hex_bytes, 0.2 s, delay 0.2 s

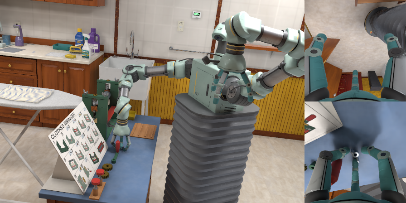R -107 825 1440, 0 100 0, 86 0 52, 33, tips 0 -24 147, 22 13 147, -21 13 147. L 289 312 966, 0 100 0, -37 0 93, 142, tips 0 82 147, 71 -41 147, -71 -41 147. Base. Camera 840, 3 35 94, 100 -9 0

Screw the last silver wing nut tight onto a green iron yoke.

8017FA802800800800FFF8008857CA7697AE7B28927AC7B2800800800800800800000800800800800800800800800800800800800
